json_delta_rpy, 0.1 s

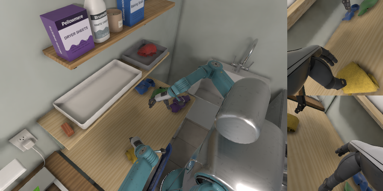R 454 -126 1003, 0 0 -100, 88 48 0, 96, tips 15 -12 123, 21 106 124, 4 106 125. L 412 161 963, 6 -3 -100, -91 41 -7, 54, tips 15 -12 124, 21 -81 125, 4 -81 125. Base. Camera 205 432 1787, 37 -55 -75, -81 -58 3

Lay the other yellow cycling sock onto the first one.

{"right": {"position": {"x": -0.6, "y": 6.1, "z": 0.0}, "rotation": {"roll": 0.0, "pitch": 0.0, "yaw": -1.2}}, "left": {"position": {"x": 2.2, "y": 6.7, "z": 11.4}, "rotation": {"roll": 0.0, "pitch": 0.2, "yaw": 0.3}, "grip": 0.69, "thumb": {"thumb_x": 0.0, "thumb_y": 5.0, "thumb_z": 0.0}, "index": {"index_x": 0.0, "index_y": -6.0, "index_z": 0.0}, "middle": {"middle_x": 0.0, "middle_y": -5.0, "middle_z": 0.0}}}
